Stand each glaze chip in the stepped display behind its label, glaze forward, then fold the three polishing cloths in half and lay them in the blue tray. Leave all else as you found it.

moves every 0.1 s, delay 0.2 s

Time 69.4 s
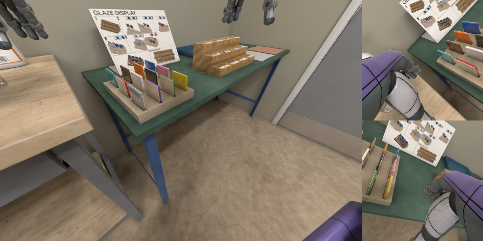C541 R534499336500600500461500592096t515488623i521606624m504606625r487607622e594503298 L432505313500600500538500408096t515512623i521394624m504394625r487393622e400497243 E478541

hold
R500499500 L500498500
R500495499e498498501 L500495499e501500503
R500490499e497494502 L500491499e502498504
R500487499e498490501 L500487499e503493503
R501484499e498487500 L501483499e503489503
R501480499e498483500 L501480500e504486502
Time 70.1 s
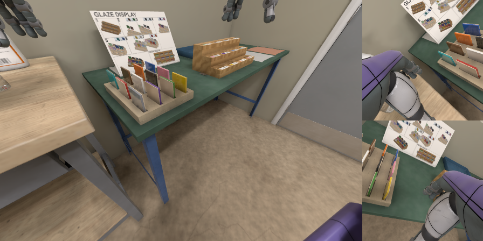C541 R533498336500600500461500592096t515488623i521606624m504606625r487607622e593505299 L432504314500600500538500408096t515512623i521394624m504394625r487393622e400499244 E478541

R500477500501500500500e498479499 L500477500e505483501
R500474500e497477498 L500474500e506481501
R500476500e496479499 L500476500e505482501
R500477500e497479499 L500478500501500500500e504482500
R499478500e498478498 L500478500e504481499
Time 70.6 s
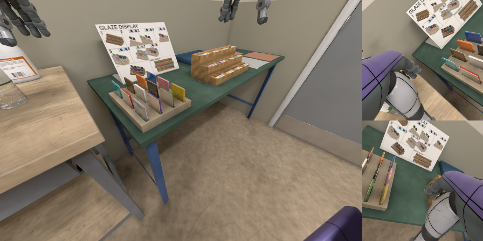C541 R532498340500600501461499592096t515488623i521606624m504606625r487607622e590507302 L431504317500600500538500408096t515512623i521394624m504394625r487393622e401503249 E478541

R500480500e499480497 L500480500e504481500
R500483500e499483498 L500482500e504484500
R500482501e498483499 L500483501e504485501
R500482500e499483499 L500483500e503484500
R500480500e500480498 L500479500e504481499
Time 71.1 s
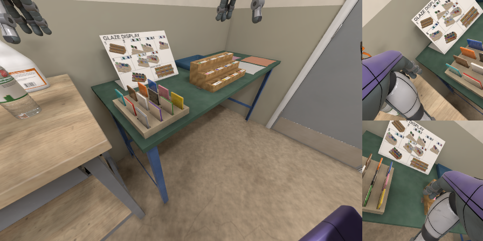C541 R531498343500600501462499592096t515488623i521606624m504606625r487607622e588507304 L429504320500600501538501408096t515512623i521394624m504394625r487393622e402505252 E478541

R500479500e499479498 L500478500e505481500
R500480500e498481499 L500481500e504483501
R500479500e498480499 L500479500e504481500
R500480501e499480498 L500480500e504481500
R500481500e499481498 L500480500e504482500
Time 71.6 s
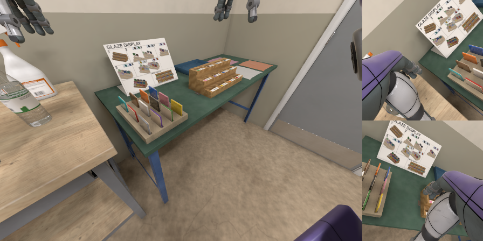C541 R530498345500600501462499592096t515488623i521606624m504606625r487607622e586508306 L428504323500600501538501408096t515512623i521394624m504394625r487393622e403507254 E478541

R500483500e499484499 L500484500e503485500
R500483500e499483499 L500483500e503485500
R500482500e499482499 L500482500e503484500
R500480500e499481499 L500480500e504482500
R500479500e499480498 L500480500e504481500
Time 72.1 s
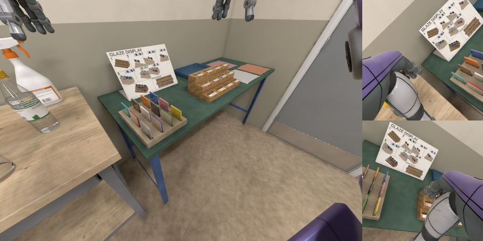C541 R529498347500600501461499592096t515488623i521606624m504606625r487607622e584507307 L427504325500600501538501408096t515512623i521394624m504394625r487393622e404507256 E478541

R500481500e500481498 L500481500e503482500
R500480500e500480498 L500480500e504482500
R500479500e499479498 L500479500500500501500e504481500
R500477500e499477497 L500477500e505479500
R500479500e500478497 L500479500e504480499
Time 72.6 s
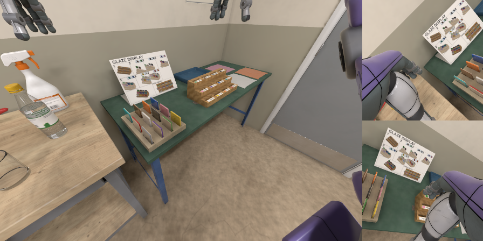C541 R528498350500600501462499592096t515488623i521606624m504606625r487607622e582508308 L426504327500600501538501408096t515512623i521394624m504394625r487393622e405508259 E478541

R500479500e500478497 L500479500e504480499
R499479500e500477496 L500479500e505480499
R500482500e501480496 L500483501e504483499
R500486501e503482495 L500486501e504485498
R500491501e503486496 L500490501e503490499
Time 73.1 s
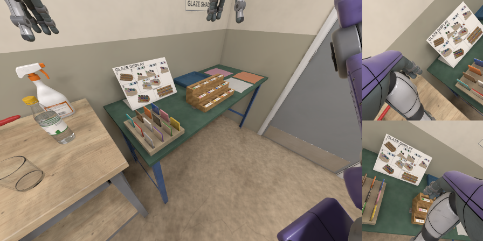C541 R526499353500600501461499592096t515488623i521606624m504606625r487607622e581508310 L425505331499600501538501408096t515512623i521394624m504394625r487393622e406510262 E478541

R500497501499500500500e501494498 L499497501499500499500e503497501
R499499502 L499501501e503501503
R499499501
hold
hold
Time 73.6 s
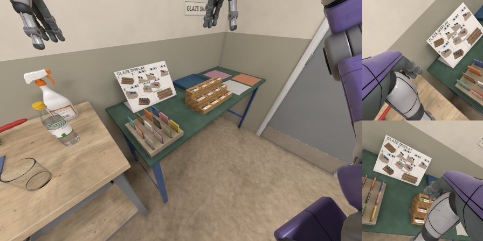C541 R525503357500600500461500592096t515488623i521606624m504606625r487607622e580509311 L423509334501600500538499408096t515512623i521394624m504394625r487393622e407513265 E478541

hold
E498501
E481509
E452524
E422539
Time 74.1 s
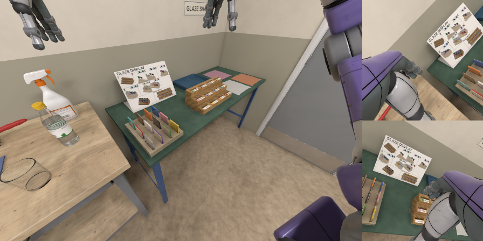C541 R524503357500600500461500592096t515488623i521606624m504606625r487607622e580509312 L423509334500600500539500408096t515512623i521394624m504394625r487393622e407513264 E477541

E407546
E412543
E440530
hold
hold
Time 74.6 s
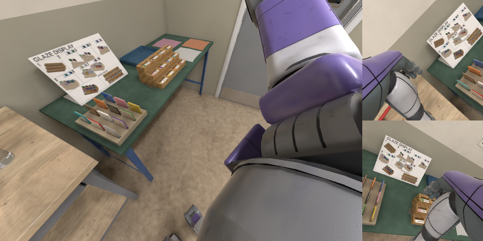C553 R472499359500600500428500569096t515488623i521606624m504606625r487607622e541505339 L388505297500600500572500430096t515512623i521394624m504394625r487393622e401509227 E454553

hold
hold
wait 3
B501499500
B502497500
B503495500
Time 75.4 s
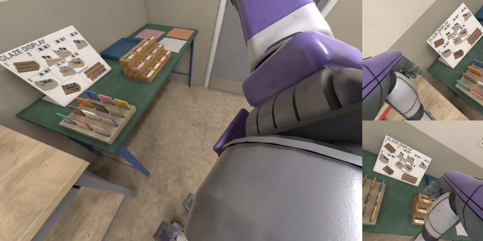C555 R463498357500600500423500564096t515488623i521606624m504606625r487607622e534504343 L384504290500600500576500436096t515512623i521394624m504394625r487393622e401509221 E450555

B505492501
B507490501
B509488501
R500500501 B511486501
B512483501
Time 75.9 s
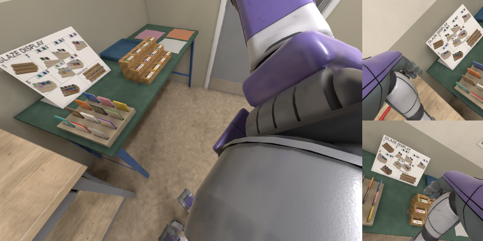C555 R463498357500600500423500564096t515488623i521606624m504606625r487607622e534504342 L384504290500600500576500436096t515512623i521394624m504394625r487393622e401509220 E450555

B513481501
B515479501
B516478501
B518475502
B519474502
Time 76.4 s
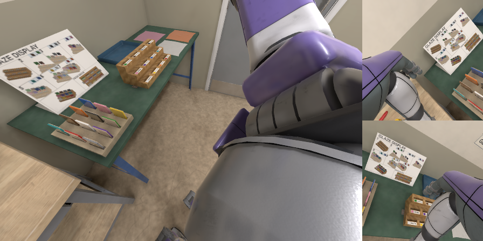C555 R464498357500600500423500564096t515488623i521606624m504606625r487607622e533504341 L384504290500600500576500436096t515512623i521394624m504394625r487393622e401509220 E450555

B520472502
B521471502
B523468502
B523468502
B524466502
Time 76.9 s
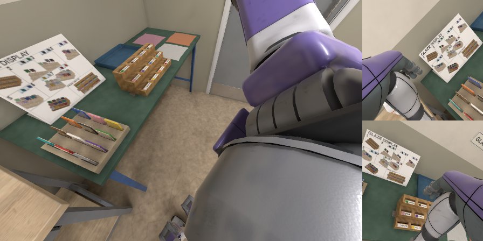C555 R464498357500600500423500564096t515488623i521606624m504606625r487607622e534504341 L384504290500600500576500436096t515512623i521394624m504394625r487393622e401509219 E450555

B525465502
B527463502
B527463503
B527462503
B528461502
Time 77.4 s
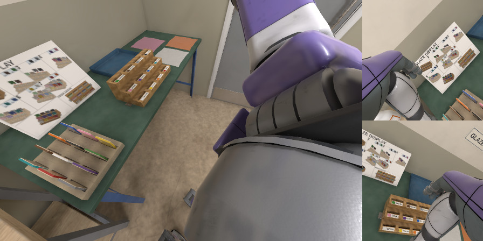C555 R464498357500600500423500564096t515488623i521606624m504606625r487607622e534504340 L384504290500600500576500436096t515512623i521394624m504394625r487393622e401509219 E450555

B528462502
B528461503
B528460503
B529460503
B529460502
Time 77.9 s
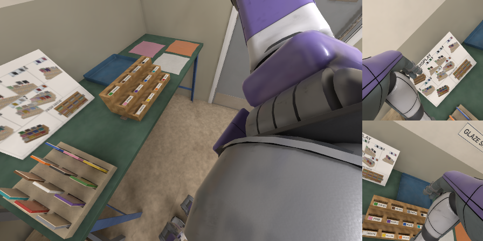C555 R464498357500600500423500564096t515488623i521606624m504606625r487607622e534504340 L384504290500600500576500436096t515512623i521394624m504394625r487393622e401509219 E450555

B529460502
B528461503
B527462503
B527462502
B527462502
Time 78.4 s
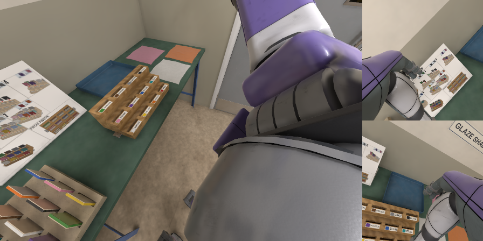C555 R464498357500600500423500564096t515488623i521606624m504606625r487607622e534504340 L384504290500600500576500436096t515512623i521394624m504394625r487393622e401509218 E450555

B526464502
B526465503
B525466503
B524467502
B523468502
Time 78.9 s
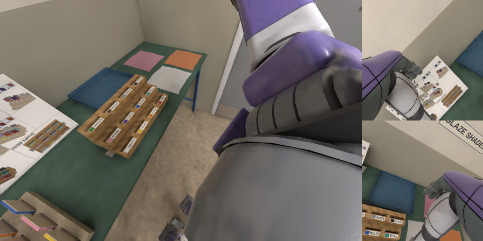C555 R464498357500600500423500564096t515488623i521606624m504606625r487607622e534504340 L384504290500600500576500436096t515512623i521394624m504394625r487393622e401509219 E450555

B521470502
B520471502
B519473501
B518475501
B517477502
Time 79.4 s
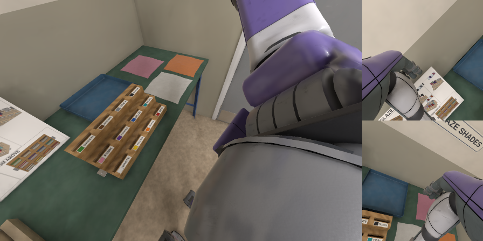C555 R464498357500600500423500564096t515488623i521606624m504606625r487607622e534504341 L384504290500600500576500436096t515512623i521394624m504394625r487393622e401509219 E450555

B516479502
B514481501
B512483501
B511485501
B509487501
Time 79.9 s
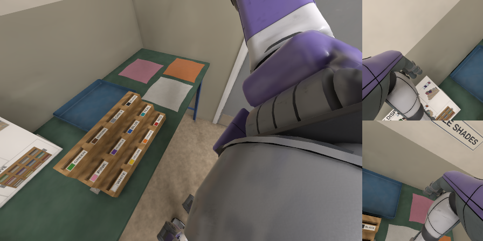C555 R464498357500600500423500564096t515488623i521606624m504606625r487607622e534504341 L384504290500600500576500436096t515512623i521394624m504394625r487393622e401509220 E450555

B507489501
B506492501
B505494500
B503496500
hold
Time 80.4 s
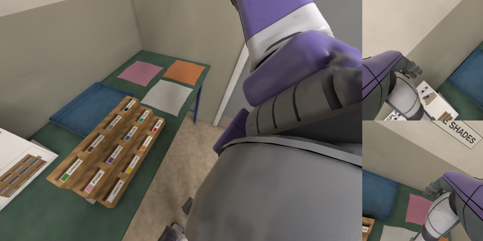C555 R464498357500600500423500564096t515488623i521606624m504606625r487607622e534504342 L384504290500600500576500436096t515512623i521394624m504394625r487393622e401509220 E450555

hold
hold
hold
hold
E502500
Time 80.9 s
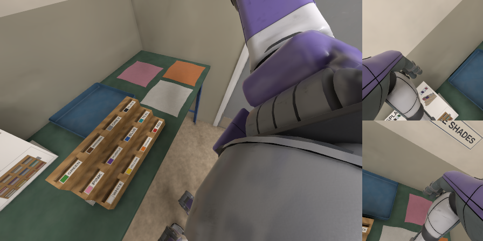C555 R464498357500600500423500564096t515488623i521606624m504606625r487607622e534504343 L384504290500600500576500436096t515512623i521394624m504394625r487393622e401509221 E450555

E514499
E539498
E571497
E602496
E628495
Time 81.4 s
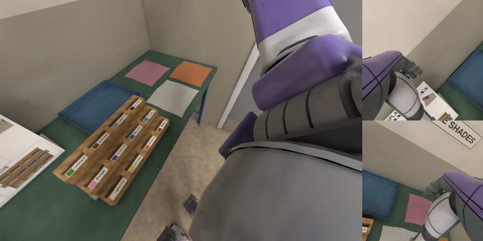C555 R475498360500600500429500571096t515488623i521606624m504606625r487607622e544504339 L390504300500600500570500429096t515512623i521394624m504394625r487393622e400509230 E455555

E645495
E653494
E649494
E636495
E615496
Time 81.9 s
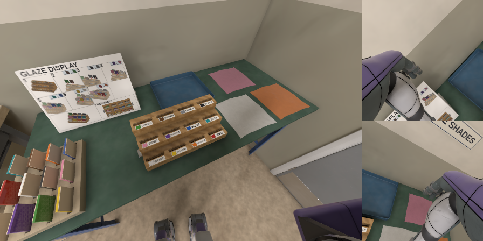C553 R566499344500600500494500600096t515488623i521606624m504606625r487607622e603505283 L463505356500600500505500400096t515512623i521394624m504394625r487393622e424509297 E497553

E586497
E552498
hold
hold
hold
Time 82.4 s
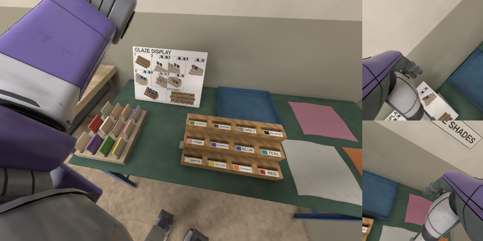C552 R613499296500600500545500589096t515488623i521606624m504606625r487607622e614505224 L529505358500600500455500411096t515512623i521394624m504394625r487393622e466510326 E527552

hold
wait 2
L495505498500502500500t500498501i500502501m500502500r500502500e490503502
L489511495500505500500t500493501i500507501m500508500r500508500e478506504
L483518492500507500500t500489501i500511501m500512500r500512500e468509505
L478524489500510500500t500488500i500513500m500512500r500512500e459511504
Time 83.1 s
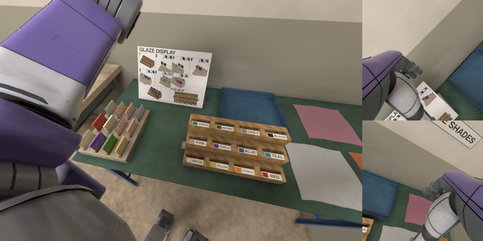C552 R614499294500600500546500589096t515488623i521606624m504606625r487607622e614505222 L531506357500600500452500412096t515512623i521395624m504394625r488394622e466510327 E528552

L474529487500512500500t500488500i500511500m500512500r500512500e448511500
L471531485499513500500t500488500i500511500m500512500r500512500e446512496
L469534484499514500500t500486500i500512500m500512500r500512500
L469535485499514500500t500487500i500512500m500512500r500512500
L469534485499515500500t500489500i500512500m500512500r500512500
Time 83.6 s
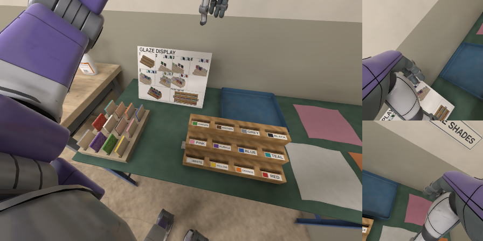C552 R614499294500600501546499589096t515488623i521606624m504606625r487607622e614505222 L518520351500600501436500423066t515494624i521413625m504413625r488412622e442516327 E528552

L470533485499514500500t500492500i500505500m500505500r500505500
L469535485500514500500t500498500i500504500m500505500r500504500
L470533485500514500500t500498500m500502500r500502500
L471531486499513500500t500497499i500505499m500503499
L474528487499511500500t500499500i500501500m500501500
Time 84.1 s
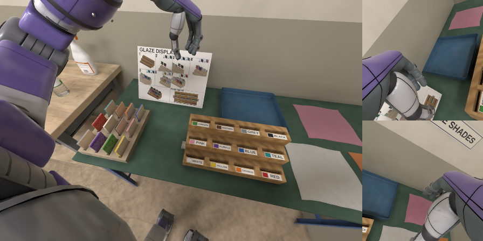C552 R614499294500600500546500589096t515488623i521606624m504606625r487607622e614505222 L501539342500600500418500443037t515479624i521427626m504426625r488426622e417529319 E528552

L479524489500510501500
L482520491500508501500
L485516493499506500500i500499500
L490511495499505500500
L495506498500503500500
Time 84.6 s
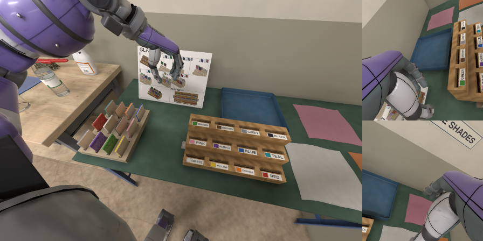C552 R614499294500600500546500589096t515488623i521606624m504606625r487607622e614505222 L488554336500600501408500462034t515478624i521429625m504429625r488428622e399531305 E528552

hold
hold
L500500500
L499501500
L494504502500501500500
L488507505500503500500
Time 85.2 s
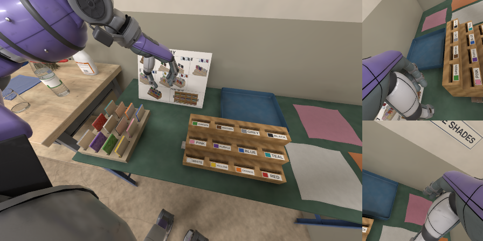C552 R614499294500600500546500589096t515488623i521606624m504606625r487607622e614505222 L485557334500600500406500466035t515478624i521429625m504429625r488428622e396530302 E528552

L481510509500504500500
L475514511500505500500
L469518513500507500500
L465520516500508500500
L463521517500508500500
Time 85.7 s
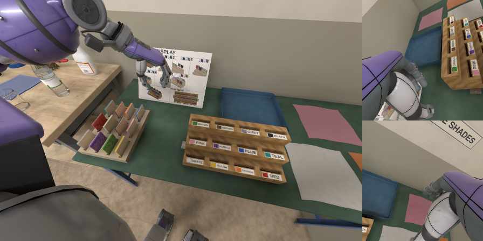C552 R614499294500600500546500589096t515488623i521606624m504606625r487607622e614505222 L477561338500600500404500472035t515478624i521429625m504429625r488428622e391527296 E528552

L464520516500508501500
L462521516500508501500
L462522516500509500500
L462522517500509500500
L464521516500508501500
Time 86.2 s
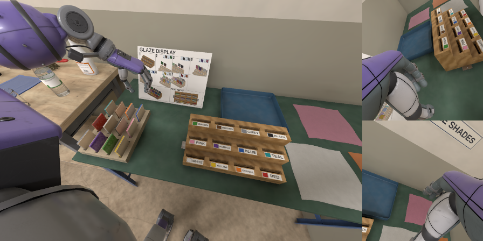C552 R614499294500600500546500589096t515488623i521606624m504606625r487607622e614505222 L457572346500600500401500486035t515478624i521429625m504429625r488428622e387523289 E528552

L463521516501508501500
L463521516501509501500
L463522516500509501500
L464522516500508501500
L469522514500507501500
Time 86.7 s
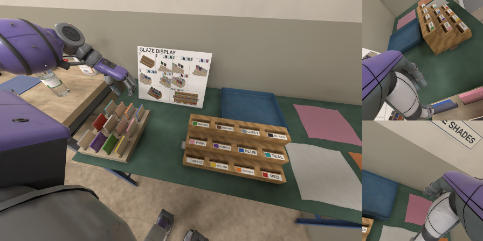C552 R614499294500600500546500589096t515488623i521606624m504606625r487607622e614505222 L437584356500600500400500502035t515478624i521429625m504429625r488428622e388526292 E528552

L473522511500506501500
L479521508500504501500
L484519506500503501500
L487516504500503500500
L491512503
